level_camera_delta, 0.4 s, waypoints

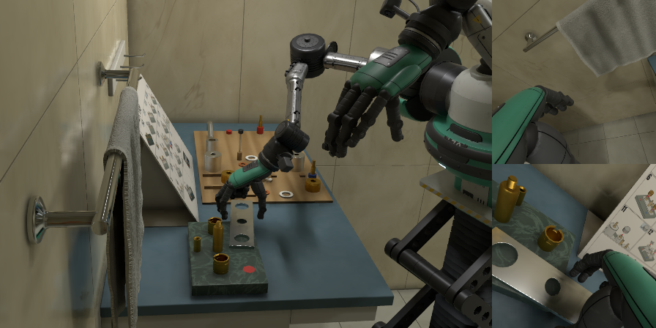R 24 630 1167, 1 100 1, -100 1 0, 70, tips 15 5 124, 24 89 125, 6 89 125, -10 40 66, -21 39 59. L 182 267 734, 0 100 0, 89 0 45, 96, tips 15 12 123, 21 -106 124, 4 -106 125, -13 -107 122, -28 -104 102. Base. Camera 669, 2 39 92, 100 -5 0

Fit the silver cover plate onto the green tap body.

R500500500500500500482t500511500i500489500m500489500r500500500l500500500 L500500500 B500500500
